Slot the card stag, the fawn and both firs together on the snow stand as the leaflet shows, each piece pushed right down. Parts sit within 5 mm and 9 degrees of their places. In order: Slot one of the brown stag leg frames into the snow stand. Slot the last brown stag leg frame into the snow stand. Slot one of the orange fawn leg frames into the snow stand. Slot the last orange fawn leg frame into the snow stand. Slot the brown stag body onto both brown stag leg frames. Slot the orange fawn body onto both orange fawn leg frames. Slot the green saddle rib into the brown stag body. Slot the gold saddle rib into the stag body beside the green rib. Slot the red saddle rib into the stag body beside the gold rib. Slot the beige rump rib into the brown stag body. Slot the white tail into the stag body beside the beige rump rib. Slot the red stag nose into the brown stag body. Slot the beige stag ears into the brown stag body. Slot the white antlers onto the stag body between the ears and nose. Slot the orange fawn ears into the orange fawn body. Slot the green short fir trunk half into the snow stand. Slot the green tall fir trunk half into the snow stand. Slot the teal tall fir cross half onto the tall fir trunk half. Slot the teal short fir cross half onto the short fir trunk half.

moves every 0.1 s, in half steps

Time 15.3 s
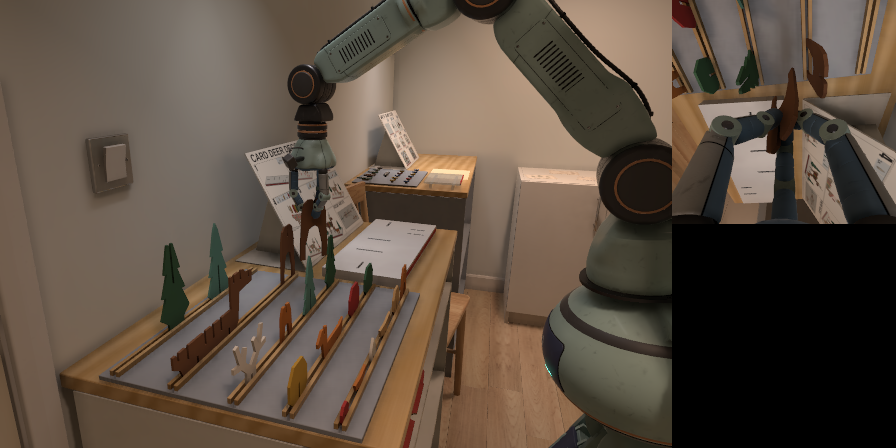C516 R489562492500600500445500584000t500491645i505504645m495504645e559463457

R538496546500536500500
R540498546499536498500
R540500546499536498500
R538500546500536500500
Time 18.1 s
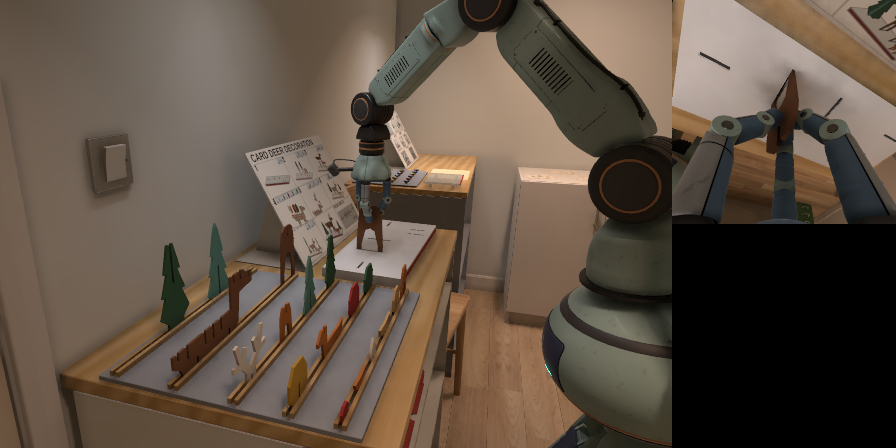C516 R521575528501600500536500593000t500491645i505504645m495504645e568465474

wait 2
R500502500t500516491i481488485m520488485
Rt500501500i499500500m501500500
Rt500498500i502501500m498501500
Rt500496500i503502500m497502500
R500502500t500493500i508504500m493503500
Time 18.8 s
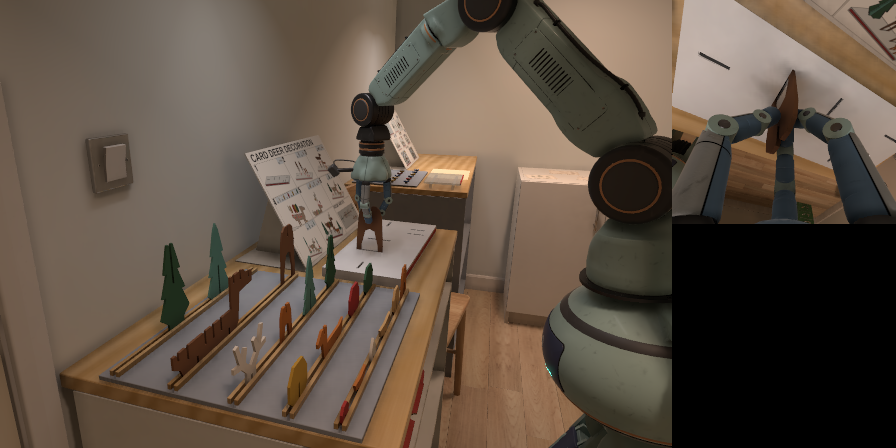C516 R521575528501600500536500593006t500487646i507506646m492506646e568465475

Rt500492500i508503500m493503500
Rt500496500
Rm496501501
hold
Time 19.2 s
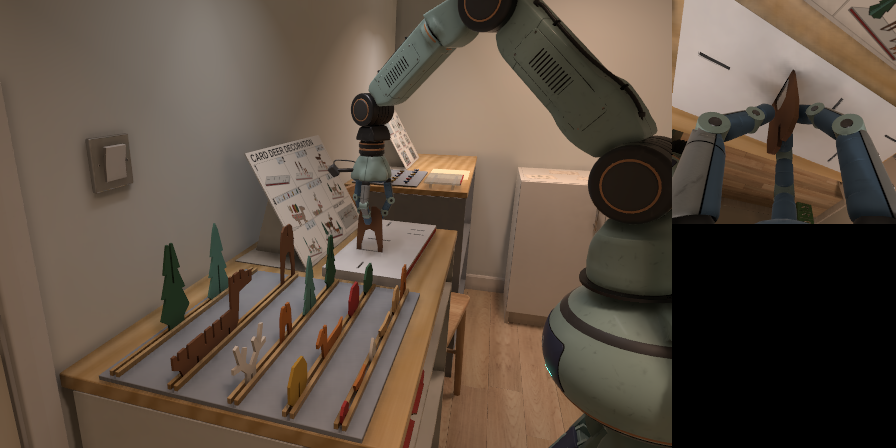C516 R521575528501600500536500593019t500481646i515509646m486509646e568465475

hold
R500486500i501500500
R500470500
R500460500
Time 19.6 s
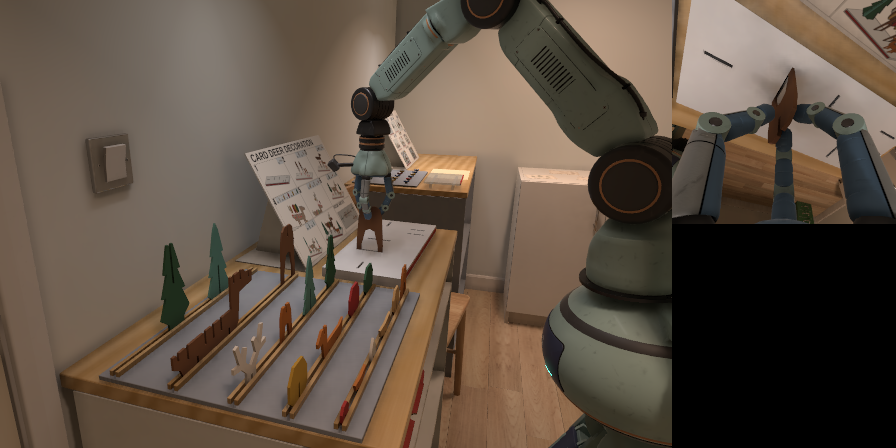C516 R521571528501600500536500593020t500481646i515509646m485509647e569464474

R500454500m499501500
R497454497498498501500
R492456493498496501500
R483464486500488500500
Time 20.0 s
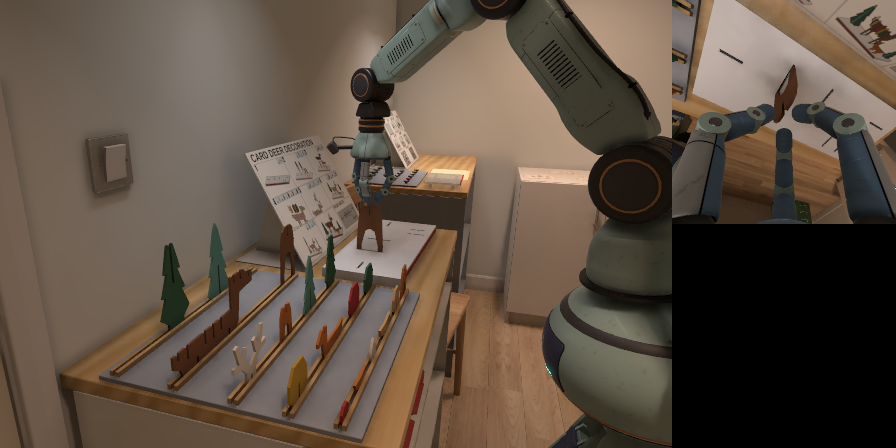C516 R520561527500600500534500594021t500481646i515509646m484509647e571461471

R475472478500480500500
R471480476500472500500
R468484473500466500500
R467488471500464500500
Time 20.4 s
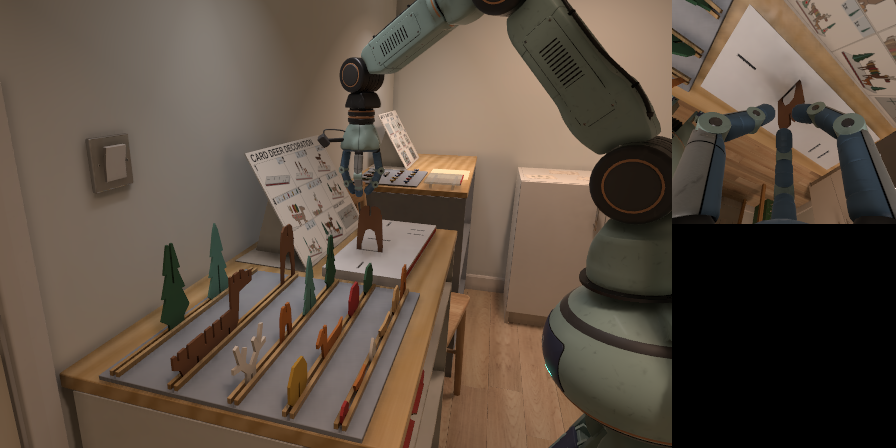C516 R513557521500600500511500599021t500481646i516509646m484509647e570460467

R465490470500464500500
R465492472500464500500
R465492470498464501500
R465494470498464501500
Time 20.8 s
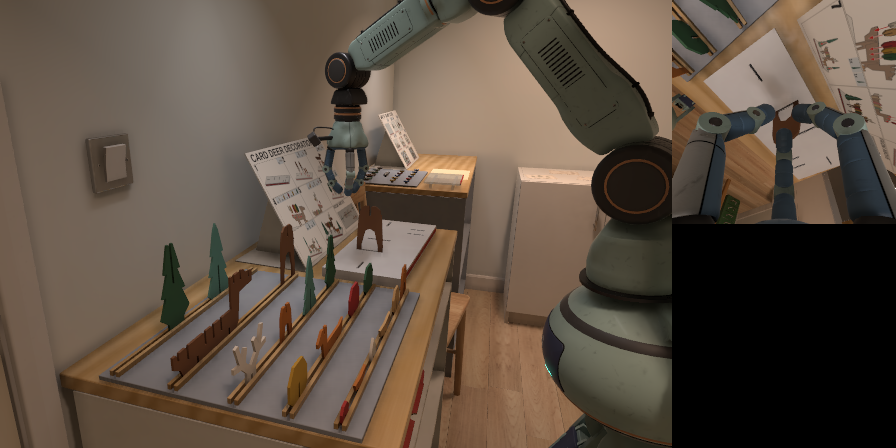C516 R505555515500600500484500599021t500481646i516509646m484509647e568460465

R465496470500464500500
R466496469500464500500
R466496469500464500500
R465498470500464500500
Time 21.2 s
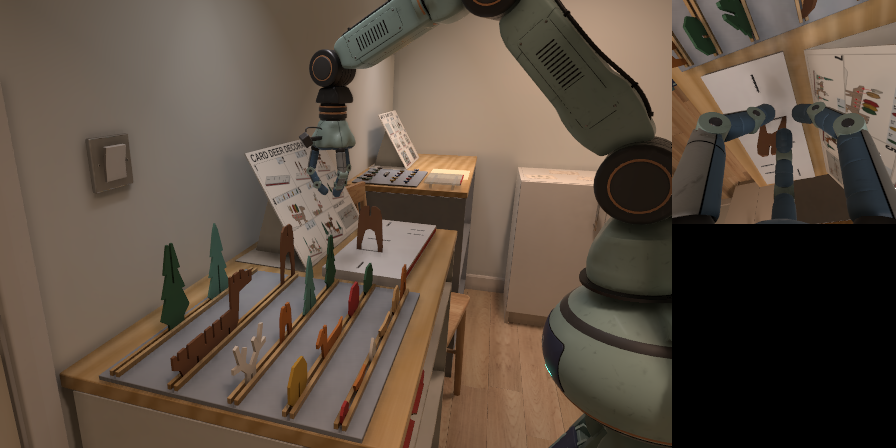C516 R498554508501600500457500590021t500481646i516509646m484509647e564461462

R465498470498464501500
R464500468498462501500
R464502468500464500500
R465502470500464500500
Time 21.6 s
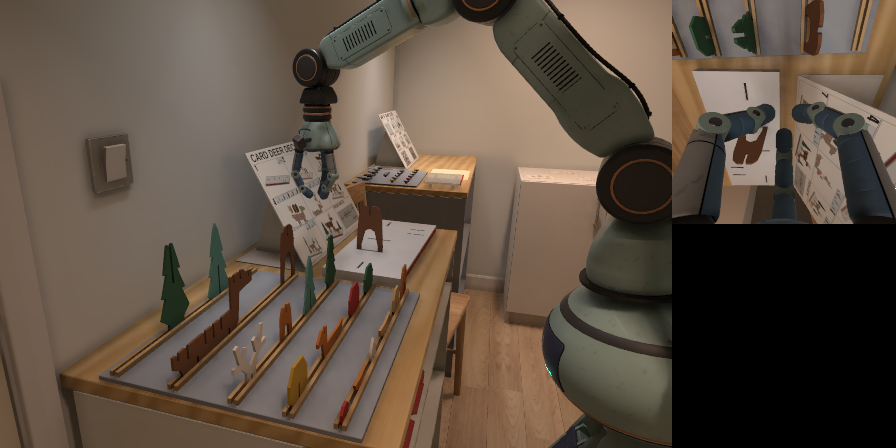C516 R490554501501600500433500575021t500481646i516509646m484509647e560463461

R466502469500464500500
R466504469499464503500
R465506470499464503500
R465508472500464500500
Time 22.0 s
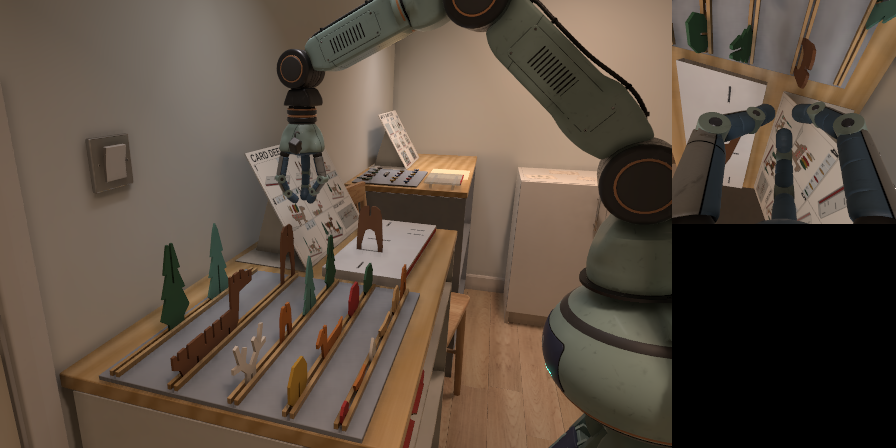C516 R481555494500600500414500550021t500481646i516509646m484509647e555467458

R466512469500464500500
R468514473500468500500
R471516476500474500500
R478522481500484500500
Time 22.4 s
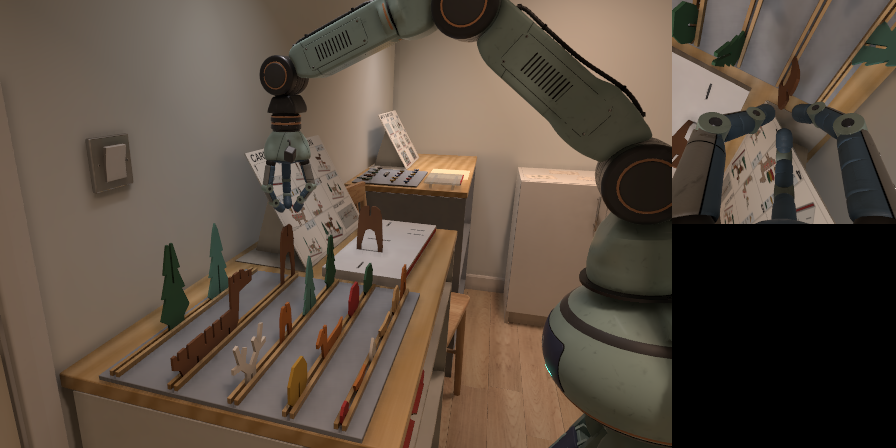C516 R475558489501600500406501533021t500481646i516509646m484509647e551470457

R487524486500492500500
R495516494
hold
hold
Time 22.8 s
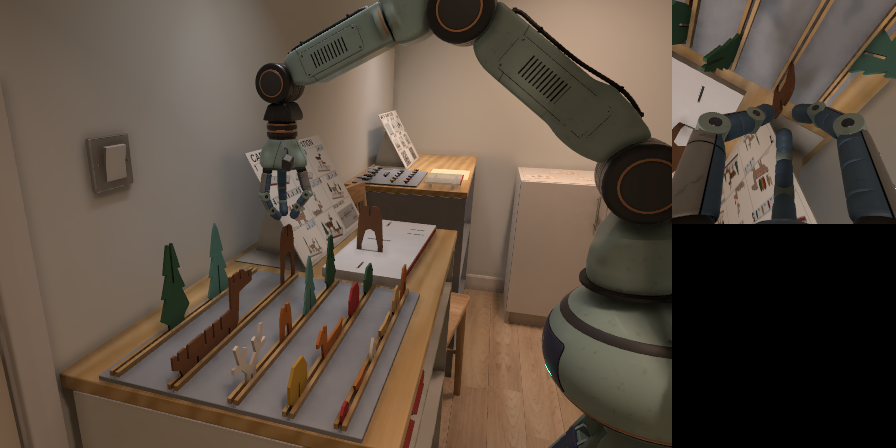C516 R474561487501600500405501531021t500481646i516509646m484509647e550472457

R500510500
R498520501499500503500
R499530498
R502536499
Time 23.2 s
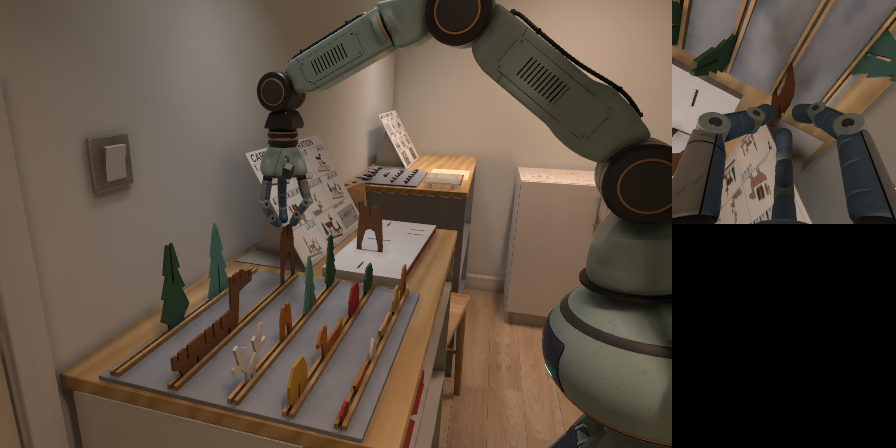C516 R474566487500600500405500531021t500481646i516509646m484509647e549472457

R500538500
R500536500t500504500i496498500m504497500
R500532500
R500524500t500504500m504497500
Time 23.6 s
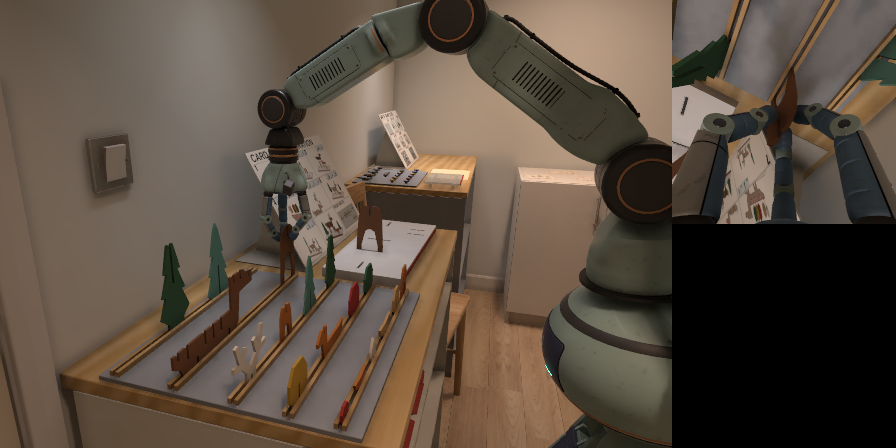C516 R474573487500600500405500531014t500485646i513507646m487507647e547475458

R500514500t500504500i496498500m505497500
R500504500t500504500i496498500m505498500
Rt500504500i496498500m505498499
Rt500499500i496497500m505497499
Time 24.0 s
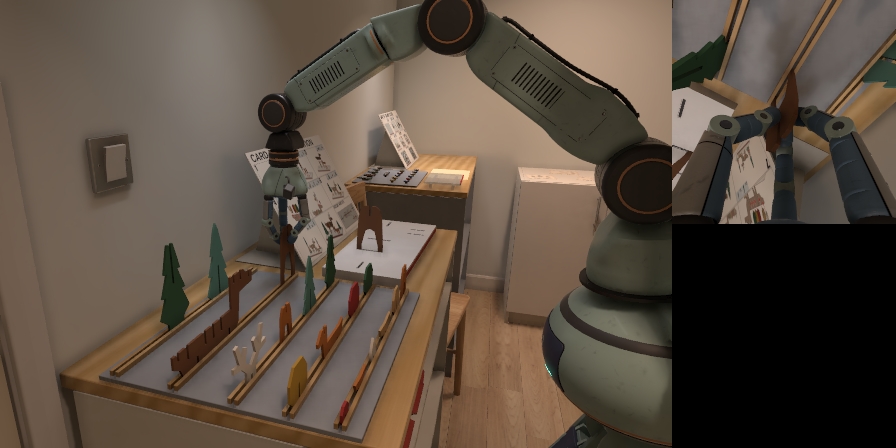C516 R474575487500600500405500531006t500488647i509506647m491506647e547476458

Ri496497500m500499500
Ri495497500
R500498500t500508497i491495495m509495495
R500486500t500521489i477487481m524486482
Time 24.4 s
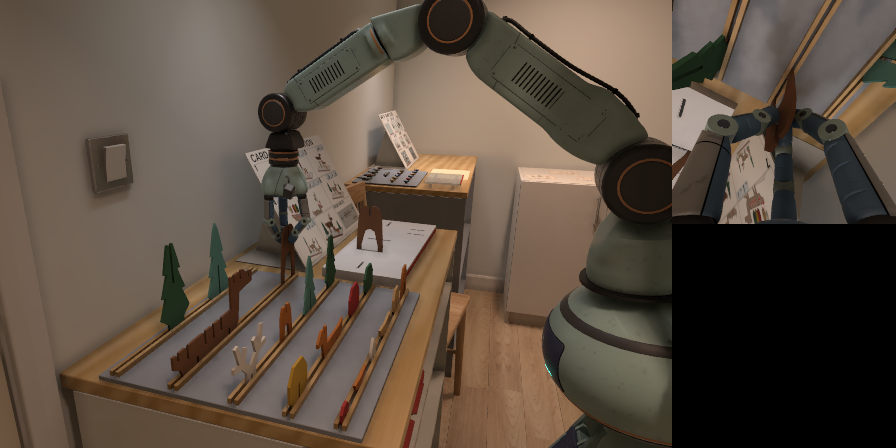C516 R474574487500600500405500531002t500488646i505504647m493504646e547476458

R501470502t500530480i468481466m535480467
R506452508500496500500t500530478i466480463m535479463
R514440516500492500500t500530478m535480463
R526434528500482500500m535480464
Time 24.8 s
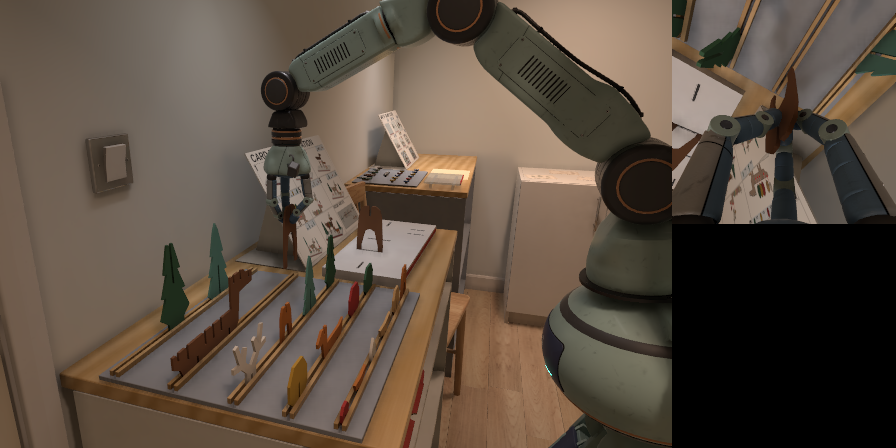C516 R476563490499600500404499527000t500490645i504504645m494503645e550472458

R535436539500472500500t500529479
R540440546501466497500
R544444550501464497500
R546450554500462500500
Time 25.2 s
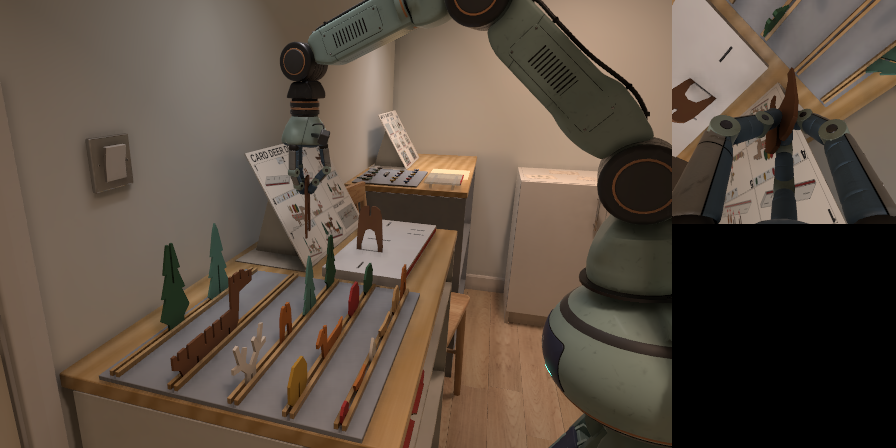C516 R485550500500600500400500501000t500490645i504504645m494503645e558465460

R549456555500462500500
R552458558500462500500
R552462558502462499500
R553470560501464497500
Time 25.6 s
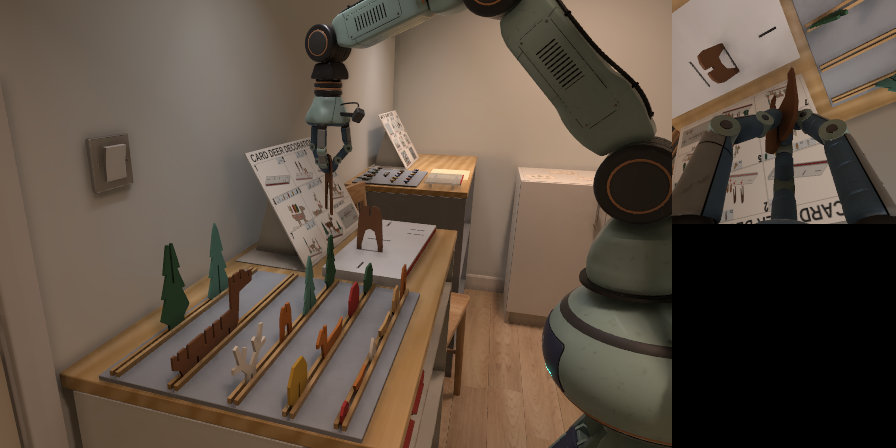C516 R498541514499600500405499469000t500490645i504504645m494503645e566461464

R554474561499464498500
R555478565500462500500
R556486562502462499500
R556496561502464499500
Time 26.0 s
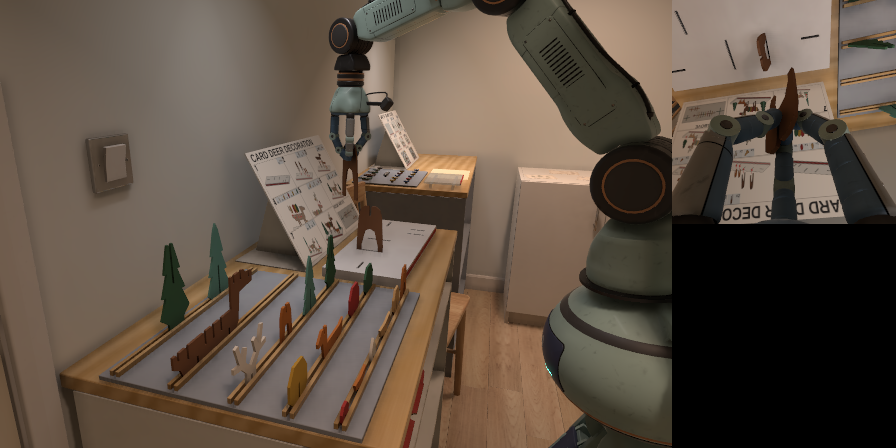C516 R509537526499600500416499446000t500490645i504504645m494503645e570460467

R557504564502462499500
R555518563500462500500
R553530560500464500500
R548544553502464499500
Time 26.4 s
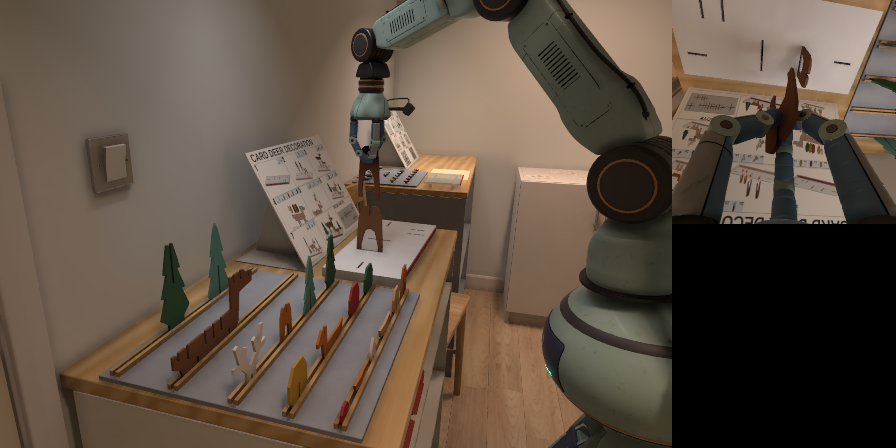C516 R521542540499600499434499425000t500490645i504504645m494503645e574461473

R540558546502462499500
R532570536502462499500
R522574525502466499500
R515576515502472499500
